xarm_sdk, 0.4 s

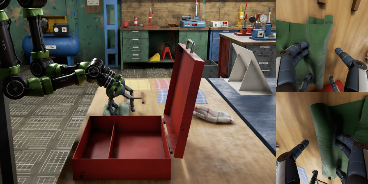R 575 -72 36, 34 0 -94, -94 0 -34, 71, tips 0 -45 145, 12 44 147, -12 43 147. L 568 67 37, 34 0 -94, 94 0 34, 71, tips 0 44 145, 12 -44 146, -12 -43 146. Base. Camera 671 -1552 545, -2 96 -27, 100 2 0
right.set_servo_cartesian([575.4, -72.2, 35.8, -159.8, -0.1, -90.2])
right.set_gripper_position(481)
right.move_thumb(0.0, -44.7, 145.3)
right.move_index(11.5, 43.9, 146.7)
right.move_middle(-11.5, 43.5, 146.7)
left.set_servo_cartesian([567.8, 66.8, 37.0, 159.9, 0.0, 89.8])
left.set_gripper_position(478)
left.move_thumb(0.0, 44.4, 145.1)
left.move_index(11.5, -43.8, 146.3)
left.move_middle(-11.5, -43.3, 146.4)
base.move(0.0, 0.0, 0.0)

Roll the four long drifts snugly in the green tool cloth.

right.set_servo_cartesian([585.9, -71.8, 39.5, -159.8, -0.1, -90.2])
right.set_gripper_position(485)
right.move_thumb(0.0, -45.0, 145.3)
right.move_index(11.5, 43.5, 146.6)
right.move_middle(-11.5, 43.9, 146.7)
left.set_servo_cartesian([579.2, 66.8, 40.1, 159.9, 0.0, 89.8])
left.set_gripper_position(481)
left.move_thumb(0.0, 44.7, 145.1)
left.move_index(11.5, -44.4, 146.2)
left.move_middle(-11.5, -43.7, 146.4)
base.move(0.0, 0.2, 0.0)
